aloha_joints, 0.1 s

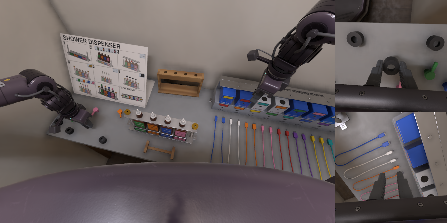R joints 126 65 -129 112 -79 11 76, 429 -333 228, 0 0 -100, 84 -55 0, 22. L joints 92 71 -120 105 -62 -6 -76, 398 368 60, 0 0 -100, 31 95 0, 31. Torso joints 807. Base. Camera 120 0 679, 48 -1 -88, -1 -100 0
[1.601, 1.244, -2.101, 1.827, -1.077, -0.112, -1.333, 0.28, 2.201, 1.141, -2.256, 1.957, -1.383, 0.192, 1.325, 0.20, 0.807, 0.000, 0.000, 0.000]

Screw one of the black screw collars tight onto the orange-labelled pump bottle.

[1.611, 1.194, -2.025, 1.893, -1.170, -0.120, -0.934, 0.22, 2.201, 1.142, -2.257, 1.956, -1.382, 0.192, 1.324, 0.20, 0.807, 0.000, 0.000, 0.000]
